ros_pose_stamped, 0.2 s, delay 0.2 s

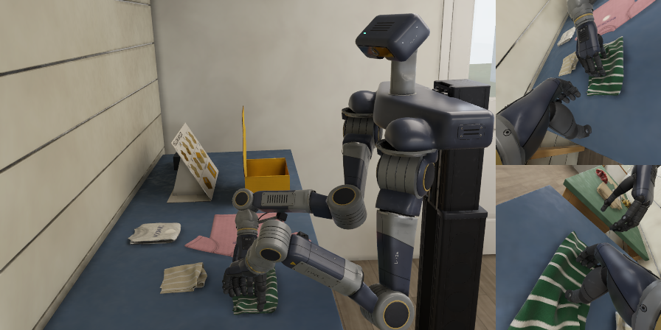R 428 21 20, 0 2 -100, 0 100 2, 64, tips 15 7 124, 21 86 126, 4 86 126, -13 87 122, -27 87 110. L 436 201 92, 3 -5 -100, -57 82 -5, 65, tips 15 -7 124, 21 -86 125, 4 -87 125, -13 -87 122, -28 -89 109. Base. Camera 403 1216 728, 2 -96 -29, -100 -1 -4
right_pose: {position: {x: 0.4280, y: 0.0208, z: 0.0199}, orientation: {x: 0.002, y: 1.000, z: 0.010, w: 0.000}}
right_gripper: {position: 0.0644}
right_thumb: {thumb_x: 0.0151, thumb_y: 0.0068, thumb_z: 0.1245}
right_index: {index_x: 0.0211, index_y: 0.0864, index_z: 0.1256}
right_middle: {middle_x: 0.0041, middle_y: 0.0862, middle_z: 0.1256}
right_ring: {ring_x: -0.0126, ring_y: 0.0868, ring_z: 0.1217}
right_little: {little_x: -0.0269, little_y: 0.0868, little_z: 0.1098}
left_pose: {position: {x: 0.4356, y: 0.2015, z: 0.0919}, orientation: {x: -0.296, y: 0.955, z: -0.026, w: 0.005}}
left_gripper: {position: 0.0647}
left_thumb: {thumb_x: 0.0148, thumb_y: -0.0066, thumb_z: 0.1241}
left_index: {index_x: 0.0212, index_y: -0.0860, index_z: 0.1250}
left_middle: {middle_x: 0.0044, middle_y: -0.0867, middle_z: 0.1253}
left_ring: {ring_x: -0.0126, ring_y: -0.0866, ring_z: 0.1217}
left_little: {little_x: -0.0278, little_y: -0.0888, little_z: 0.1090}
base: {forward: 0.0000, left: 0.0000, turn_left: 0.000}

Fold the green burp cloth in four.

right_pose: {position: {x: 0.4276, y: 0.0223, z: 0.0156}, orientation: {x: 0.003, y: 1.000, z: 0.011, w: 0.001}}
right_gripper: {position: 0.0585}
right_thumb: {thumb_x: 0.0150, thumb_y: 0.0116, thumb_z: 0.1244}
right_index: {index_x: 0.0211, index_y: 0.0844, index_z: 0.1256}
right_middle: {middle_x: 0.0041, middle_y: 0.0842, middle_z: 0.1256}
right_ring: {ring_x: -0.0126, ring_y: 0.0808, ring_z: 0.1217}
right_little: {little_x: -0.0279, little_y: 0.0828, little_z: 0.1089}
left_pose: {position: {x: 0.4354, y: 0.2014, z: 0.0919}, orientation: {x: -0.296, y: 0.955, z: -0.026, w: 0.005}}
left_gripper: {position: 0.0643}
left_thumb: {thumb_x: 0.0147, thumb_y: -0.0066, thumb_z: 0.1241}
left_index: {index_x: 0.0212, index_y: -0.0858, index_z: 0.1250}
left_middle: {middle_x: 0.0044, middle_y: -0.0865, middle_z: 0.1252}
left_ring: {ring_x: -0.0126, ring_y: -0.0864, ring_z: 0.1217}
base: {forward: 0.0000, left: -0.0001, turn_left: 0.000}
